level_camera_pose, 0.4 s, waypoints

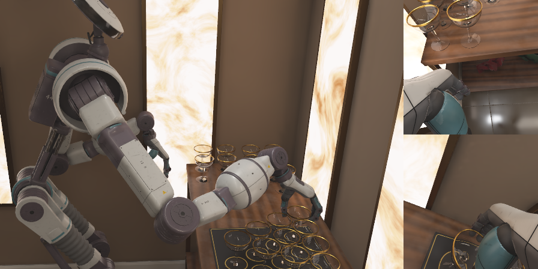R 391 901 1463, 0 100 1, 99 0 -17, 77, tips 22 10 153, 30 108 155, 6 107 155. L -195 986 1907, -31 87 -39, -81 -46 -37, 119, tips 21 14 152, 30 -130 154, 6 -130 154. Base. Camera 1732, 1 38 93, 100 -4 0
R598725616500600501599500483077t500500500i500500500m500500500 L451746727469587461419454463119t500500500i500500500m500500500 B500500500

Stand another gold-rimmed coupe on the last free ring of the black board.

R598724616500600501599500483101t500486500i500512500m500512500
